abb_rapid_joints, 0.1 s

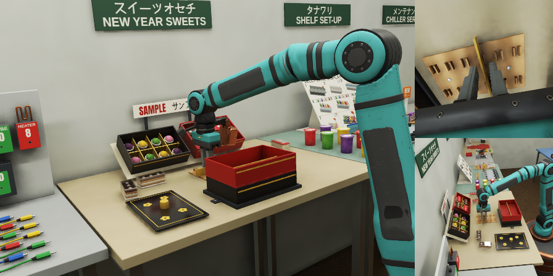R joints -35 7 101 0 72 104, 598 375 874, 0 0 -100, 93 36 0, 20. Camera -618 602 1246, 96 -18 -22, -20 -98 -7
MoveAbsJ [-34.9,7.0,100.8,0.0,72.3,103.7], vmax, fine, tool0;
g_MoveTo 20.2;

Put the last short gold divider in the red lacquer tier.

MoveAbsJ [-34.9,7.0,101.2,0.0,71.7,103.6], vmax, fine, tool0;
